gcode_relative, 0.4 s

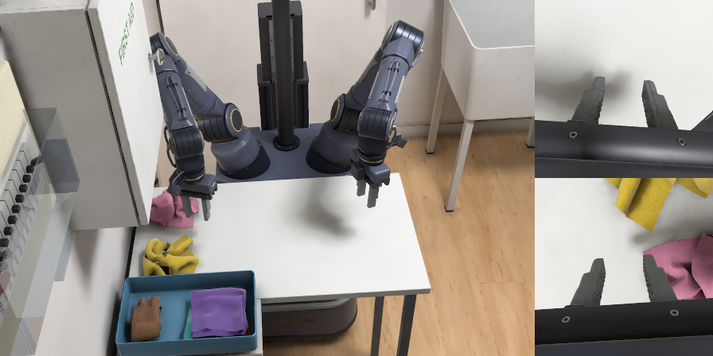R 452 -252 948, 7 0 -100, -33 -94 -3, 40. L 467 182 985, 5 -6 -100, 92 39 2, 40. Base. Camera 1709 -53 2169, -75 -1 -66, 3 100 -5

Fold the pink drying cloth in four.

T1 G91 G1 X-25.6 Y-36.9 Z-11.2 A-0.1 B3.6 C11.9 S40.4
T2 G91 G1 X-23.7 Y35.1 Z-2.5 A2.5 B2.2 C6.3 S42.8
